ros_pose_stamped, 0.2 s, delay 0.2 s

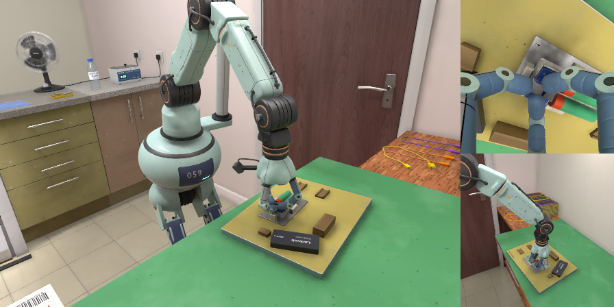R 517 -1 41, -1 3 -100, -33 94 3, 12, tips 0 -14 132, 13 6 132, -12 6 133. Camera 1038 -436 487, -79 47 -40, 53 85 -5
pose: {position: {x: 0.5168, y: -0.0009, z: 0.0408}, orientation: {x: 0.169, y: -0.985, z: -0.015, w: 0.005}}
gripper: {position: 0.0121}
thumb: {thumb_x: 0.0000, thumb_y: -0.0137, thumb_z: 0.1317}
index: {index_x: 0.0129, index_y: 0.0065, index_z: 0.1325}
middle: {middle_x: -0.0124, middle_y: 0.0064, middle_z: 0.1327}

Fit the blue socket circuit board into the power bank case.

pose: {position: {x: 0.5167, y: -0.0010, z: 0.0379}, orientation: {x: 0.169, y: -0.985, z: -0.015, w: 0.005}}
gripper: {position: 0.0000}
thumb: {thumb_x: 0.0000, thumb_y: -0.0127, thumb_z: 0.1317}
index: {index_x: 0.0083, index_y: 0.0043, index_z: 0.1294}
middle: {middle_x: -0.0064, middle_y: 0.0054, middle_z: 0.1297}
